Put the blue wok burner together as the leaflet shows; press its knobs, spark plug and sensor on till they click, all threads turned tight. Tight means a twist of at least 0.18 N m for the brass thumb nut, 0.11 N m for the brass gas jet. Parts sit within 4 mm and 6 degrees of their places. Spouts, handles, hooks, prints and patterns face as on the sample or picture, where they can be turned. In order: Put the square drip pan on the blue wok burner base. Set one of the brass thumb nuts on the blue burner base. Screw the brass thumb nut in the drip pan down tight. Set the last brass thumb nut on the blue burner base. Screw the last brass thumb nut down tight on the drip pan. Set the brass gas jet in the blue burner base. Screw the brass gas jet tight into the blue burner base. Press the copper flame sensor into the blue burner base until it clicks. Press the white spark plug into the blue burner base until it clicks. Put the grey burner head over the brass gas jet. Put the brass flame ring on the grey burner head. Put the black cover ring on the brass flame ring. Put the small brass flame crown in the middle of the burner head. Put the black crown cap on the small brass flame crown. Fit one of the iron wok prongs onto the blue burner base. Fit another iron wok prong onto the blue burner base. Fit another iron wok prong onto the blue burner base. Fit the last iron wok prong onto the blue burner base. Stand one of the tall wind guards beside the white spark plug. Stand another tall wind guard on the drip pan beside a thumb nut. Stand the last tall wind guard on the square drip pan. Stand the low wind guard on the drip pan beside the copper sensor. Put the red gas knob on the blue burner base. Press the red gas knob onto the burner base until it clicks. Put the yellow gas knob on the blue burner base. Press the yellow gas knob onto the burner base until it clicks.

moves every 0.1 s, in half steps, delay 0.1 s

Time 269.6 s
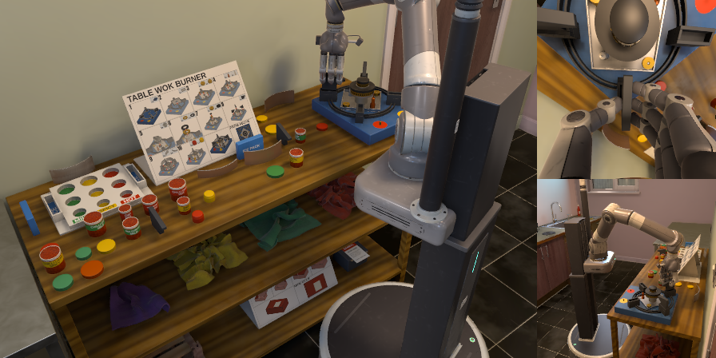C537 R554713686497600493482493402009t500483675i530515678m500515678r470515678e603616608

hold
hold
hold
R500500500501498502500
R502504501i500492497
R502506501
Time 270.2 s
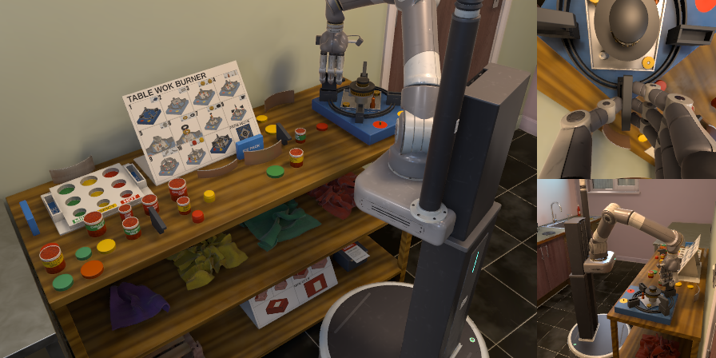C537 R554714686496600493482493402009t500483675i530515678m500515678r470515678e603616608

R500508500
R500510500
R502514501
R500498500
hold
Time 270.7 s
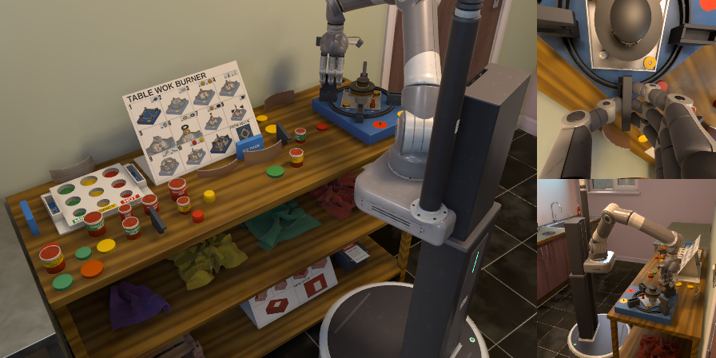C537 R554715686496600494482493402008t500483675i530515678m500515677r470515678e603616608

hold
hold
hold
hold
R502494499
R502490499500502500500
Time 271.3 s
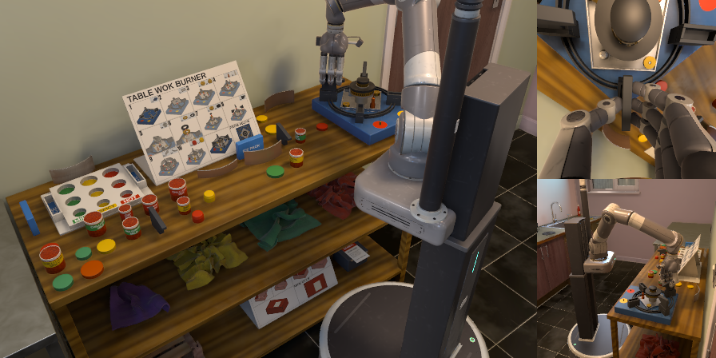C537 R554714686496600494482493402009t500483675i530515678m500515678r470515678e603616608

R502490501
hold
hold
hold
R499498498
R497500497502500501500
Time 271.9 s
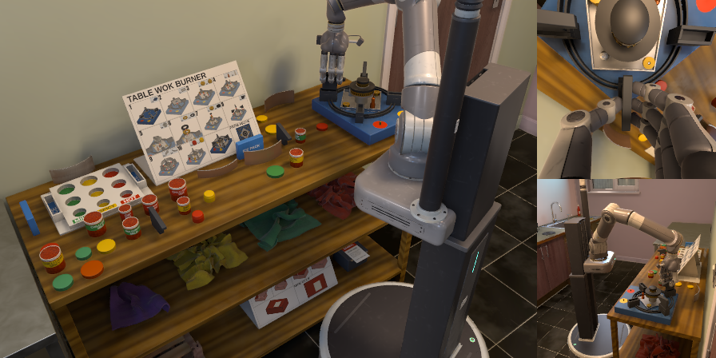C537 R554713686496600493481493402009t500483675i530515678m500515678r470515678e603616608

R497502497
R499506498
R501508498
R500508500
R500498500
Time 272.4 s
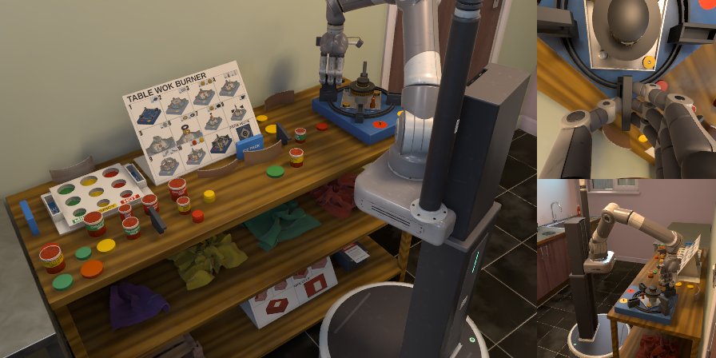C537 R554715686496600494481494402009t500483675i530515678m500515678r470515678e603616608

hold
hold
hold
hold
hold
R502494499
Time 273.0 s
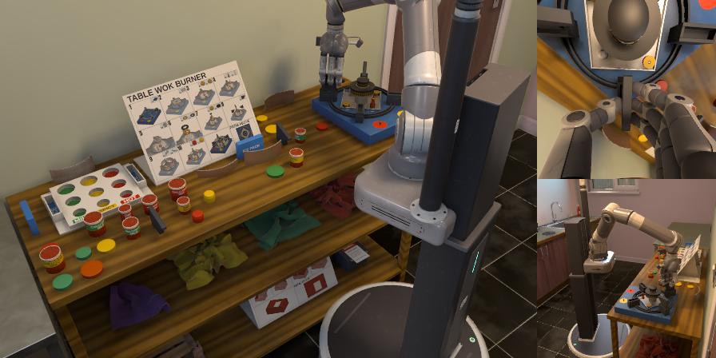C537 R554714686496600494481494402009t500483675i530515678m500515678r470515678e603616608

R502490499
R502490499
hold
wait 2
R499498502
R499500504
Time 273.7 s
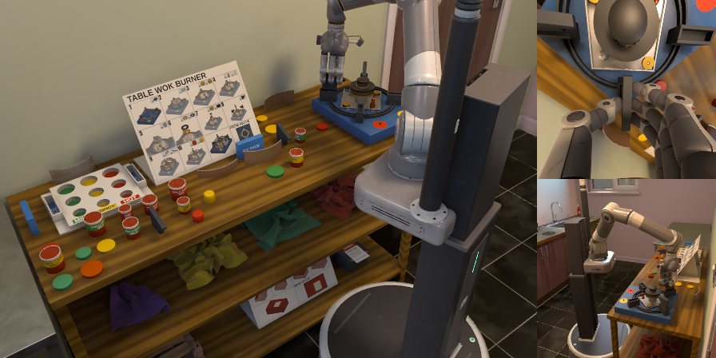C537 R554713685496600494481494402009t500483675i530515678m500515678r470515678e603615607

R499502504499502502500
R499504502
R500506500500500500500
R500508500
R500510500
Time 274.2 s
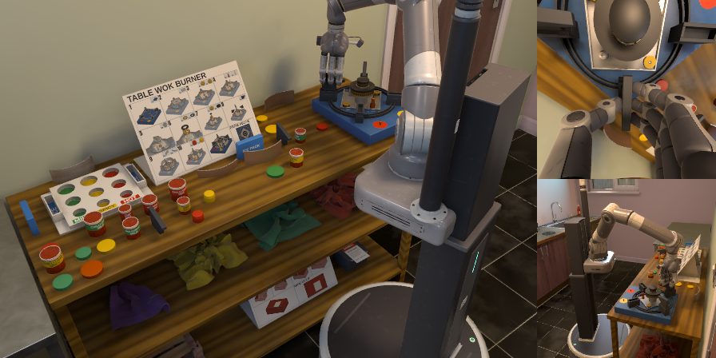C537 R554715686495600494480493402009t500483675i530515678m500515678r470515678e603616608

R502510501
R502508501
R501506498
R501504498
hold
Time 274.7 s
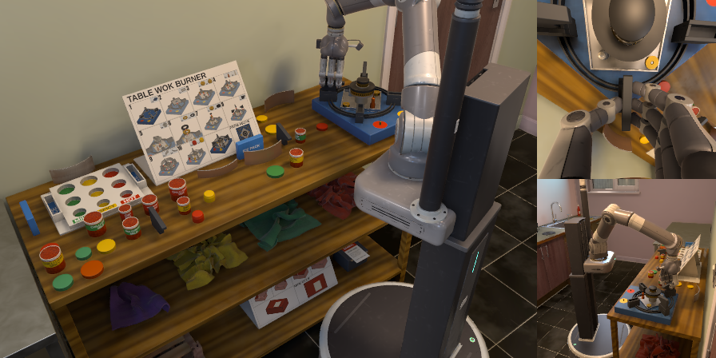C537 R554718686495600494481493402009t500483675i530515678m500515678r470515678e603617609

R502500501
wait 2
Rt500506498i500496498m500497499r500496499
Rt500500499i500499500m500499500r500499500
Rt500498500i500502500m500502500r500502500
Rt500497500i500503500m500503500r500503500
Rt500497500i500504500m500504500r500504500
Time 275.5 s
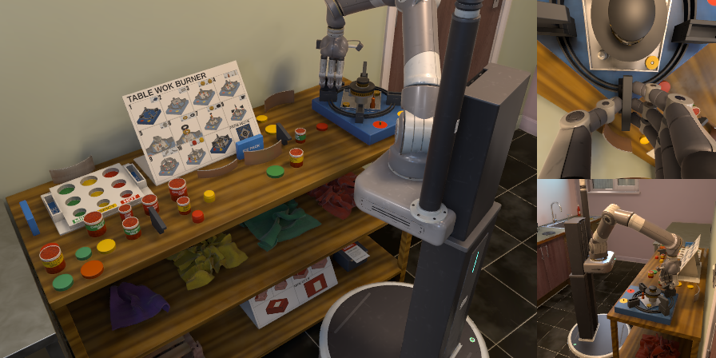C537 R554718686495600494481493402011t500481675i530516678m500516678r470516678e604617609

R500496500t500495500i500506500m500506500r500506500
R498484499
R499470498
R499466498t500498501
R500468500
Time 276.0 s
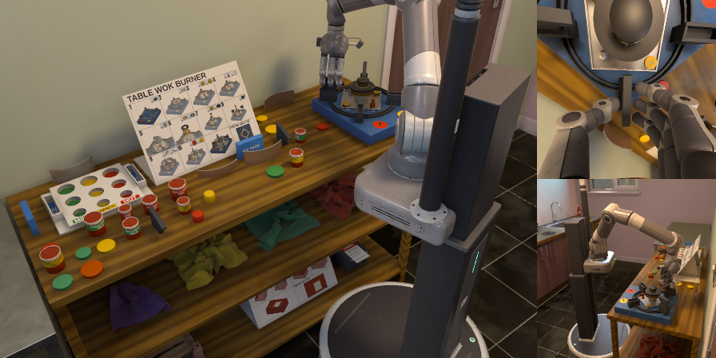C537 R554714686495600494480493402023t500476675i530522678m500522678r470522678e603616608

R500482500
hold
hold
R497478497t500501500r500499500
R490456491500504500500t500505498i500498499m500498499r500497499
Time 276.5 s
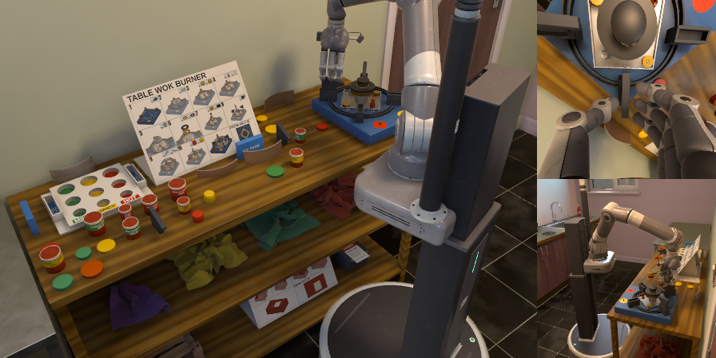C537 R554710686495600494480493402024t500475676i530523678m500523678r470523678e603615607

R471456466500516500500t500501500i500499500m500499500r500499500
R449476441499528498500t500505498i500497499m500497499r500497499
R435500426499532498500t500508497i500495499m500496499r500496499
R430522422499534498500t500511496i500494498m500494498r500494498
R430532420498536499500t500497502i500501501m500501501r500501501
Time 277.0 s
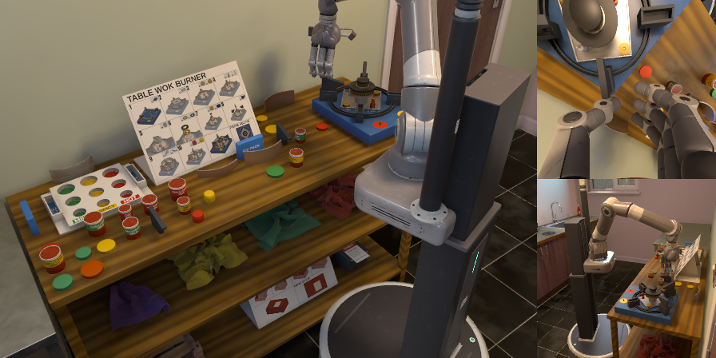C537 R544703675495600495463493407017t500479674i530520677m500520677r470520677e599608599

R430534420498538499500r500503501
R432536421499538498500
R432536423501536498500t500496501e472490481
R432534423500536500500
R434532423498534499500
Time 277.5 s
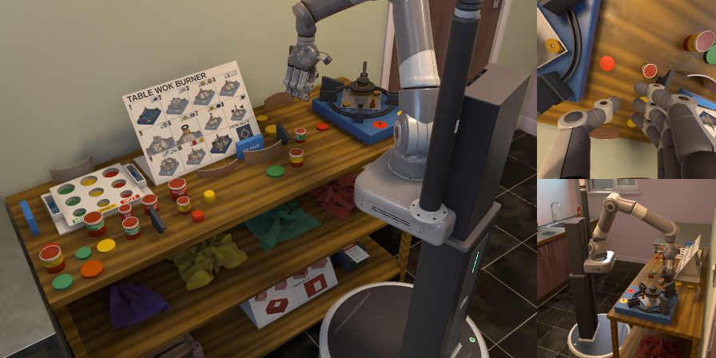C537 R526712656496600496436494424020t500478676i530520678m500521678r470520678e590603592

R436534428498532499500
R444536437500530500500
R462536455499522502500
R479532473499512502500
R490520491
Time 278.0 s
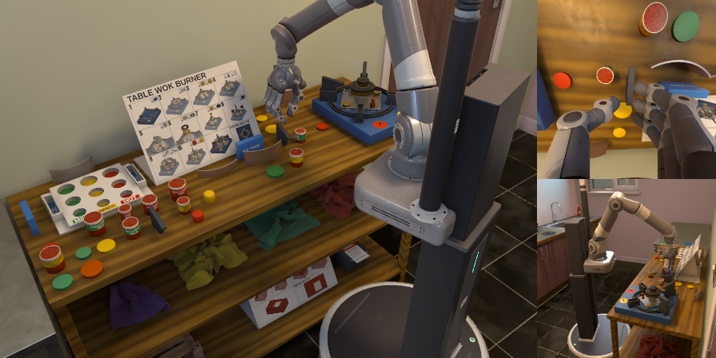C537 R508722636495600497415494447021t500477676i530521678m500521678r470521678e581603589

R497506497500502500500
hold
hold
hold
hold
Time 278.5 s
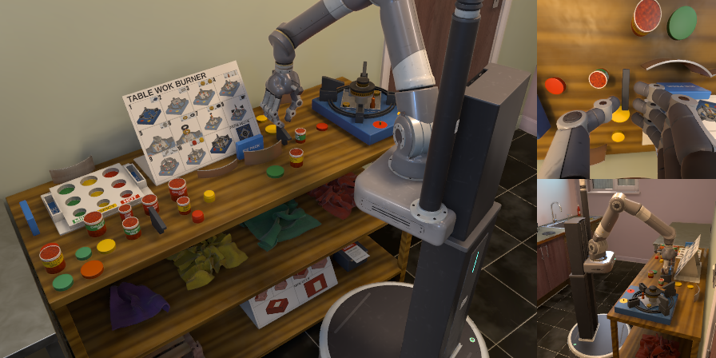C537 R507725635495600497414494450021t500477676i530521678m500521678r470521678e580603590

R500516500500498500500
R500532500500496500500
R500546500
R500550500
R501542498
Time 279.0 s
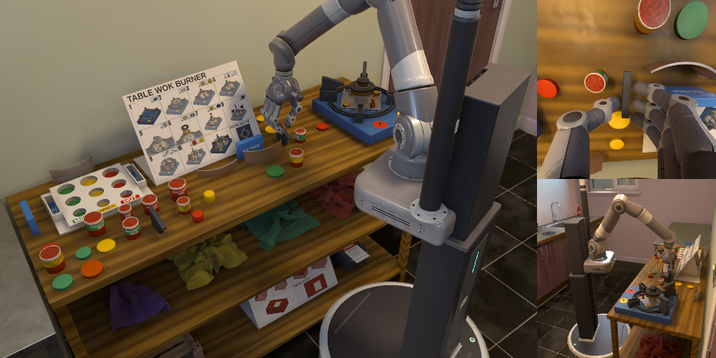C537 R507733635495600497415494448021t500477676i530521678m500521678r470521678e578606593

R501530498
R500516500
hold
hold
hold
Rt500504500i500496500m500496500r500496500
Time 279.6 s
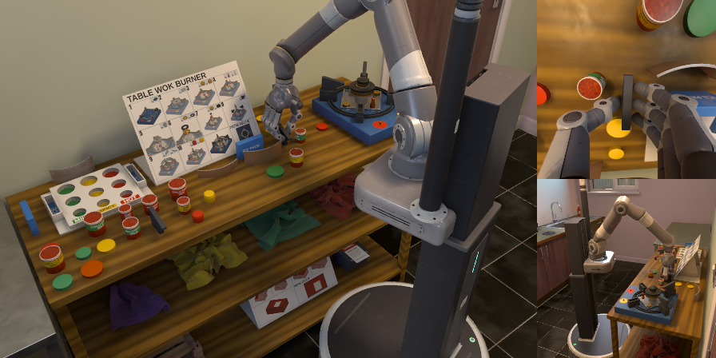C537 R507738634495600497415494448021t500477676i530521678m500521678r470521678e576608596

Rt500505500i500495500m500495500r500495500
Rt500505500i500495500m500495500
Rt500505500i500495500m500495500r500495500
Rt500501500i500499500m500499500r500500499
Rt500506498i500497499m500497499r500498499
Rt500511495i500495497m500495497r500495498
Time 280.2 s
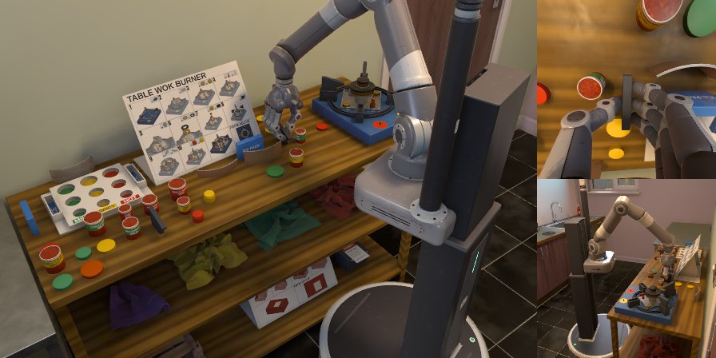C537 R507738634495600497415494448012t500481676i530516679m500516678r470516678e577608596

Rt500514494i500493497m500494497r500493498
hold
Rt500513495i500493498m500493498r500493498
hold
hold
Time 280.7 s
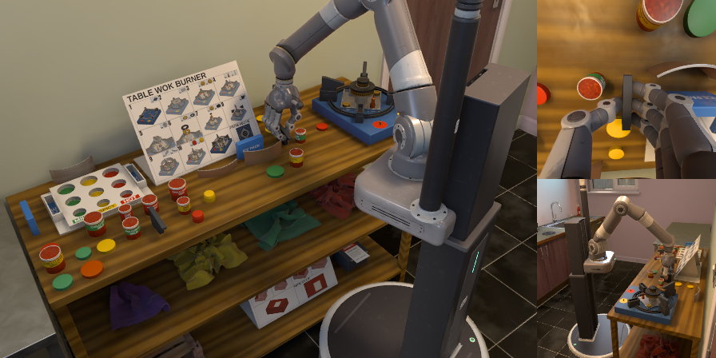C537 R507738634495600497415494448009t500483675i530515678m500515678r470515677e577608596

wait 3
R501498502
hold
R500498500
hold
R500496500
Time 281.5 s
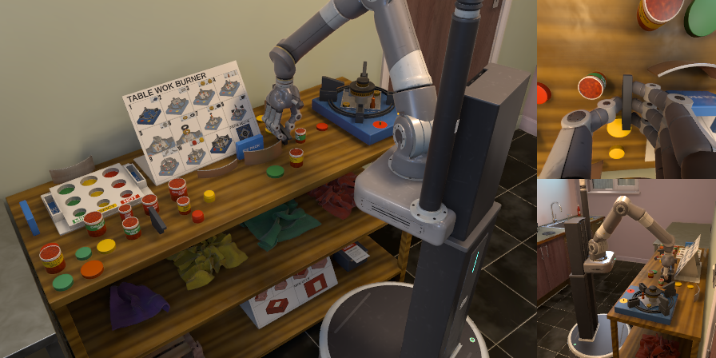C537 R507738635495600497415494448009t500483675i530515678m500515678r470515678e577608596

R500478500
R502454501
R508432502500506500500
R515418505500514500500
R531424514498530499500
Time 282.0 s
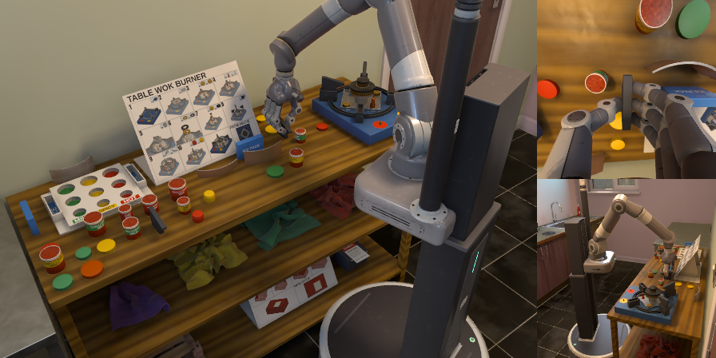C537 R508730635495600497414494450009t500483675i530515678m500515678r470515678e579605591

R548440521499546498500
R557458526499554498500
R561470525499556498500
R565478526499554496500
R565480526499554496500
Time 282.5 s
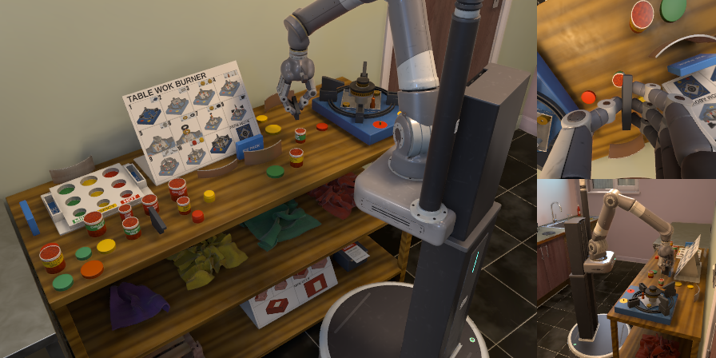C537 R521715640495600498401495489009t500483675i530515678m500515678r470515678e585597581

R567480529501556498500
R570478530501556498500
R577478530501554498500
R579478530501554498500
R582480531501554498500
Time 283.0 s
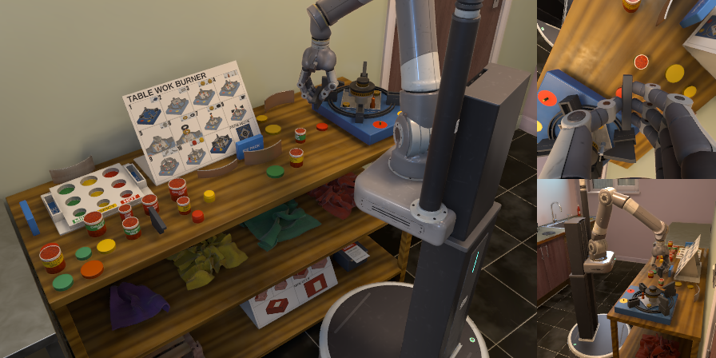C537 R540710648496600501409496541009t500483675i530515678m500515678r470515678e590594574

R586480535501554498500
R589480536501554498500
R593478537502554499500
R595478537502552499500
R595480537502548499500
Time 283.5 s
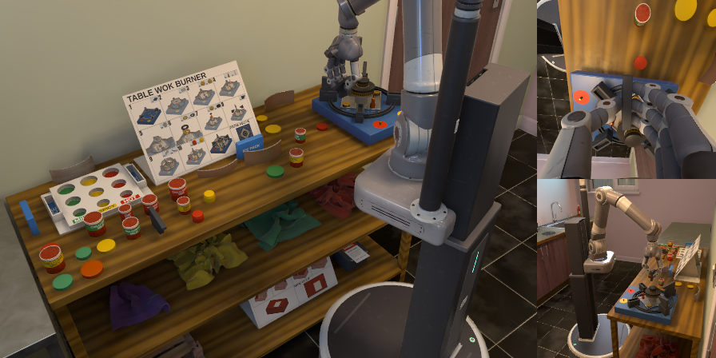C537 R562705656498600503438497578009t500483675i530515678m500515678r470515678e594592570

R595482537502546499500
R597482538502546501500e524504511
R596484536502546501500
R598486536502546501500
R589494536502544501500
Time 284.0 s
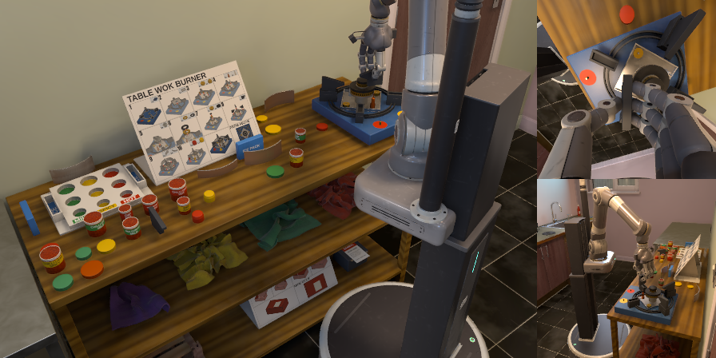C537 R591700667499600505484495599009t500483675i530515678m500515678r470515678e599593572

R582506531502540501500
R566530524502530499500
R543548517502522499500
R520550508
R508542502
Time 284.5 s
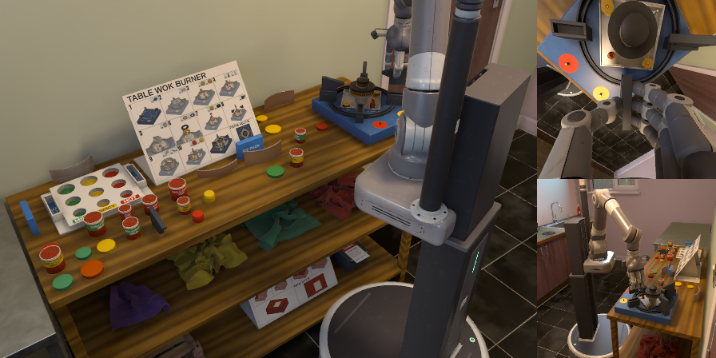C537 R611705674501600506517494598009t500483675i530515678m500515678r470515678e603596580

R501522498501500498500
hold
hold
hold
R500498500
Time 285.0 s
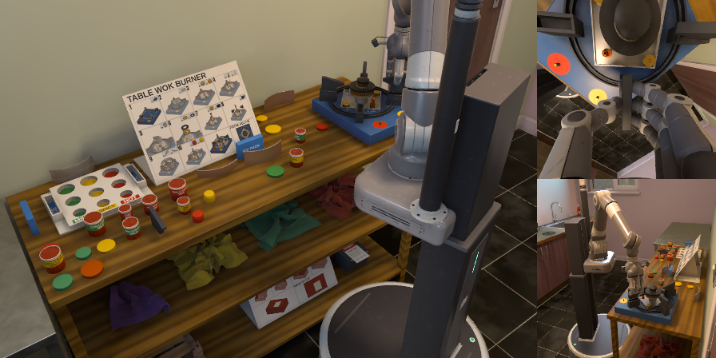C537 R612711674502600506518493598009t500483675i530515678m500515678r470515678e603597582

R498502501498502499500
R497506503496504499500
R497508503
R498508501498502499500
R499508498
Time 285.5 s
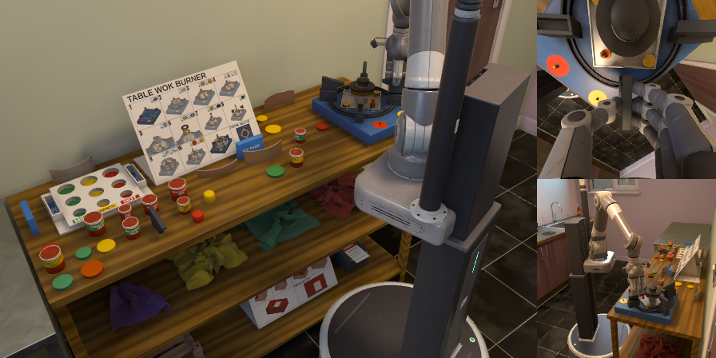C537 R612713675502600504520495598009t500483675i530515678m500515678r470515678e603598584

R500508500
R500508500
R500508500
R500498500
hold
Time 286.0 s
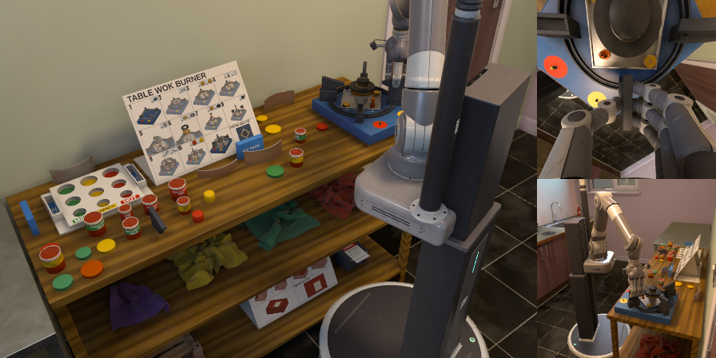C537 R612714675502600504521495598009t500483675i530515678m500515678r470516678e603599585

hold
hold
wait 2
R499498498
R499494496
R499490496
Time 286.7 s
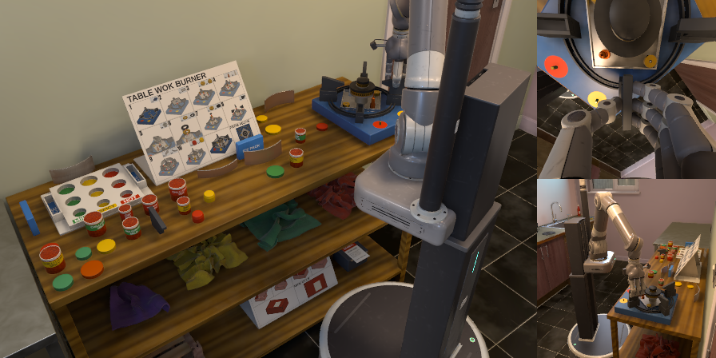C537 R612714675502600504521496598009t500483675i530515678m500515678r470516678e603599585

hold
R500496500
hold
hold
R501498498502500499500
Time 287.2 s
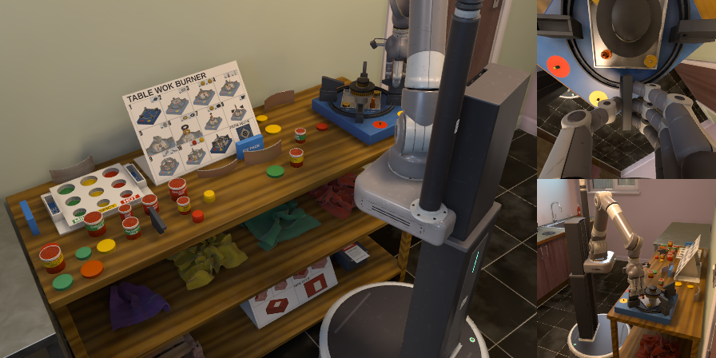C537 R611713675502600504521496598009t500483675i530515678m500515678r470515678e603599584

R500498500507498498500
R500498500511498497500
R500502500509498497500
R501506498
R500508500
